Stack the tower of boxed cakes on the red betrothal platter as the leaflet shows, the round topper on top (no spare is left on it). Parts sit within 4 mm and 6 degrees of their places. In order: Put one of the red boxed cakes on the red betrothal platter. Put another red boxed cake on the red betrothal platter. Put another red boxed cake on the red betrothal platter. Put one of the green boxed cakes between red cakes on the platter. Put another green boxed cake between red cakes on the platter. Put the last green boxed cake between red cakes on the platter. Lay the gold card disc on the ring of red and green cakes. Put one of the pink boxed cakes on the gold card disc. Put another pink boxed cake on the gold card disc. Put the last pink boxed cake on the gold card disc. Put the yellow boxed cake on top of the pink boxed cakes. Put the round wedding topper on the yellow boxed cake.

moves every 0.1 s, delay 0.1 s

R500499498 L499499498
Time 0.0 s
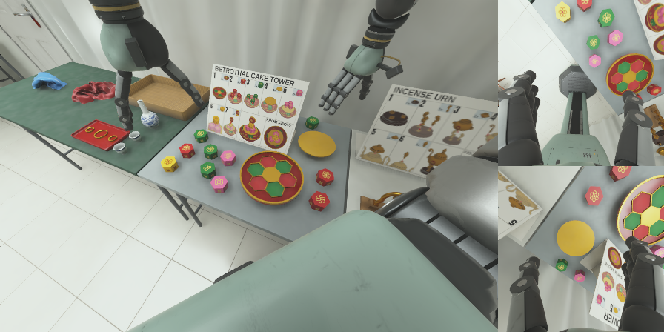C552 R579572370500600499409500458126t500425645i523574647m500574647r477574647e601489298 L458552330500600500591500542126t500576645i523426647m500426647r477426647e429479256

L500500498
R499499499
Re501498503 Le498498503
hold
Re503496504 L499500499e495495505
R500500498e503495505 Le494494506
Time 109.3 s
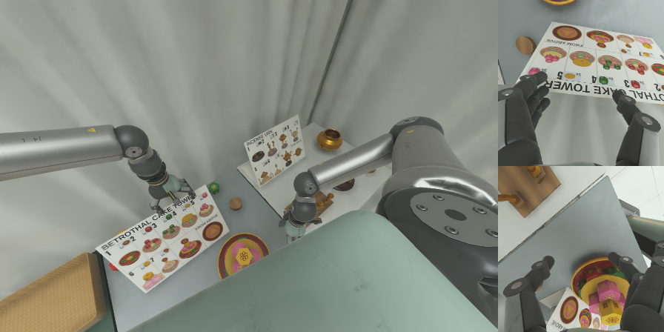C552 R544679301500600499512499401083t500449645i523603629m500549647r477602629e605571327 L431644322500600499424499435099t500559645i523442647m500442647r477442647e387537272

L435506497501499500500
L435515492500498500500
L437525488
L436532485500498501500
L438535482
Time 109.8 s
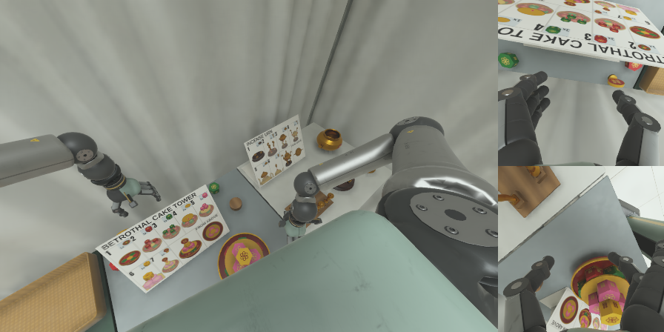C552 R544678301500600499512499401083t500449645i523603629m500549647r477602629e606571327 L395651321500600499426500433099t500559645i523442647m500442647r477442647e375542259

R500500499 L438537477
L442537475501499500500e488528482
L452536477501498500500
L464536482e498529495
L480536489500500501500e503532501
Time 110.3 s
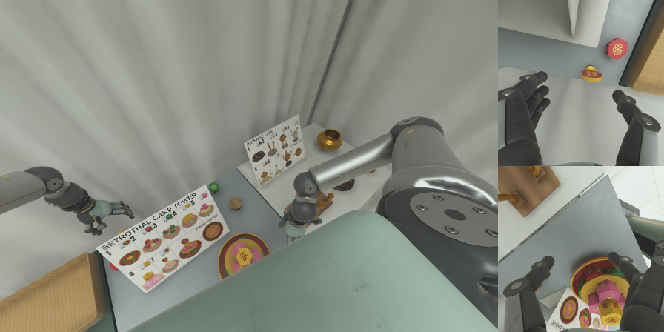C552 R544679301500600499512499401083t500449645i523603629m500549647r477602629e606571327 L364671310500600500428500431099t500559645i523442647m500442647r477442647e369555249

L493536495e507530507
L499532499e510522511
L500526499
L501516499
L501508499
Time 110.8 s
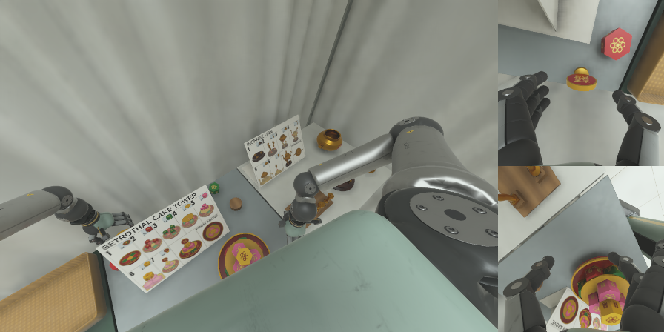C552 R544679301500600499512499401083t500449645i523603629m500549647r477602629e606571327 L358690307500600500428500431099t500559645i523442647m500442647r477442647e372569251

L501502500
L501500499
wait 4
L501499499
hold
hold
L499498501t500496500i500503500m500503500r500504500
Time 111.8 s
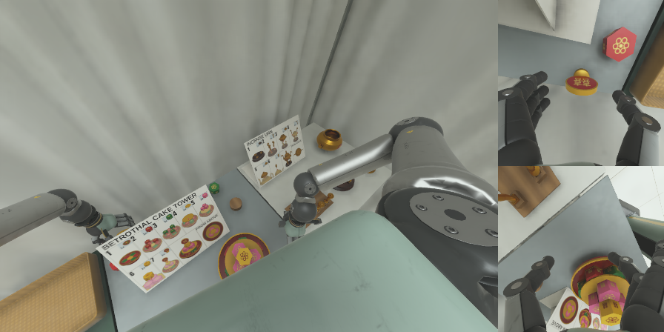C552 R544679301500600499512499401083t500449645i523603629m500549647r477602629e606571327 L358692308500600500428500431099t500559645i523442647m500442647r477442647e373570252

L497499503t500493500i500507500m500507500r500507500
L496505504500501500500t500490500i500510500m500510500r500510500
L496512503t500490500i500511500m500511500r500511500
L498518502500501500500i500512500m500511500r500512500
L498521500t500494500i500512500m500512500r500511500
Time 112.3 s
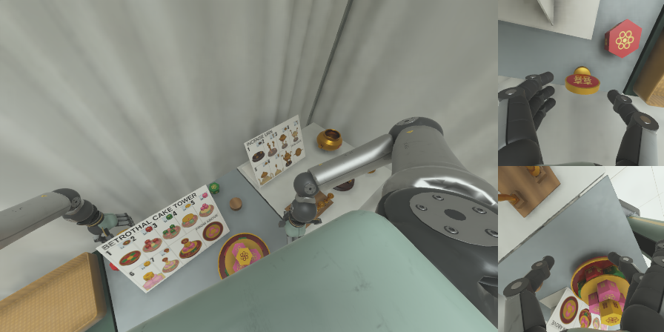C552 R544679301500600499512499401083t500449645i523603629m500549647r477602629e606571327 L356696310500600500427500432079t500550645i523453647m500453647r477453647e375573255

L500522499t500495500i500505500m500505500r500505500
L500520499t500493500i500505500m500505500r500504500
L501515499t500492500
L501509499t500501500
L501504499t500498500i500503500m500505500r500503500
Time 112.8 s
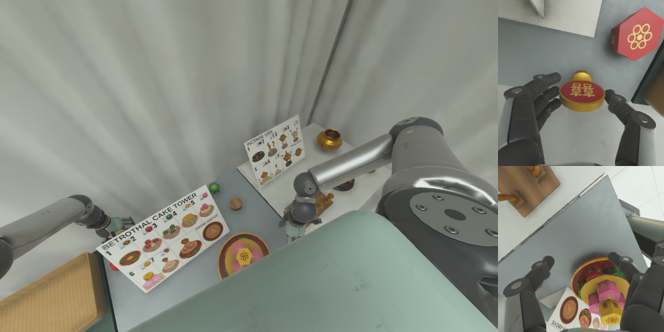C552 R544679301500600499512499401083t500449645i523603629m500549647r477602629e606571327 L356706310500600500427500432067t500545645i523462647m500459647r477462647e382583259

L501502499t500495500i500504500m500507500r500504500
hold
Lt500491499i500505499m500508499r500505499
L501497499m500509499r500505499
L501492499t500491499i500504499m500510499
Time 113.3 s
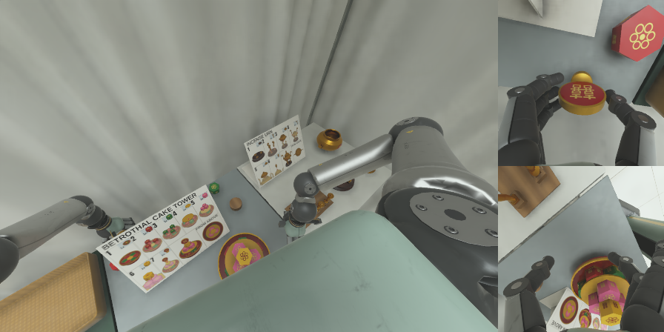C552 R544679301500600499512499401083t500449645i523603629m500549647r477602629e606571327 L356707310500600500427500432067t500545645i523467646m500460647r477467646e383584259

L500481499m500511499r500503500
L501470499i500502500m500512499
L501461498
L501456498e483468490
L501453499e486466491
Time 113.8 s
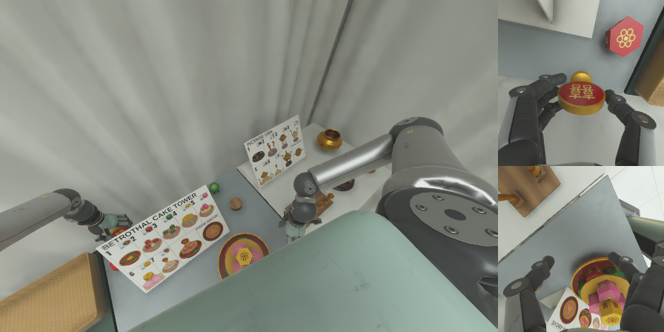C552 R544679301500600499512499401083t500449645i523603629m500549647r477602629e606571327 L356693310500600500427500432067t500544645i523470646m500459647r477470646e376574255

L505453501
L514453506
L525454511
L540454517500501499500
L552453522e506476513
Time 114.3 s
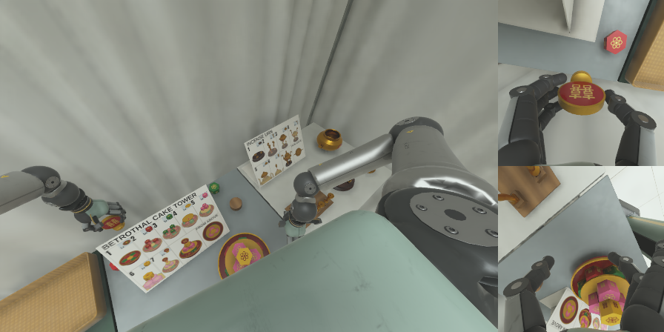C552 R544679301500600499512499401083t500449645i523603629m500549647r477602629e606571327 L364668313500600500427500432067t500544645i523470646m500459647r477470646e369557249

L559453522500501500500e510476518
L561453520e513477521
L562455516499501500500
L563457513500502500500e519475525
L563468508e521475525
